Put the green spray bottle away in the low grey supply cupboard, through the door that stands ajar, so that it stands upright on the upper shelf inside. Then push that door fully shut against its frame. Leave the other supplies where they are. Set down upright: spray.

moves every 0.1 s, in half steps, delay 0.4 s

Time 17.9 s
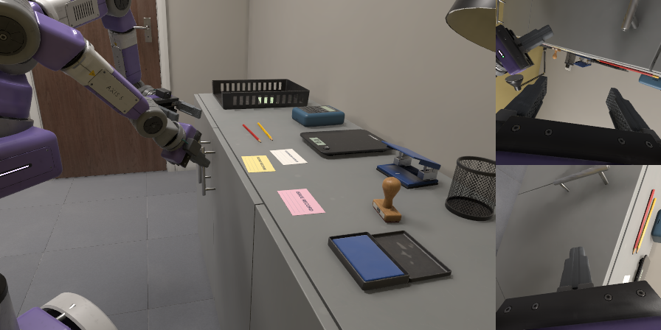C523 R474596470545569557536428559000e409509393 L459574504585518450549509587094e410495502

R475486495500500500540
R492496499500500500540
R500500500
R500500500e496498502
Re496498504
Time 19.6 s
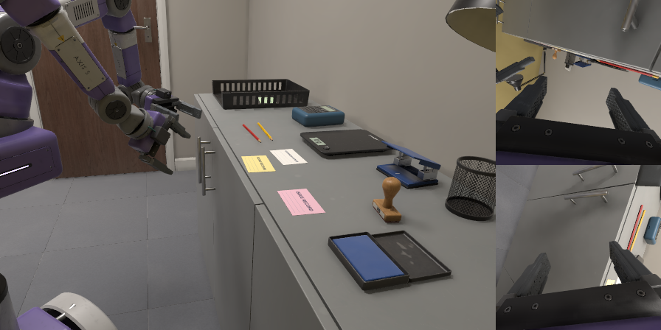C523 R457588465546569556536428559094e403489394 L459574504585518450549509587094e410495502

done
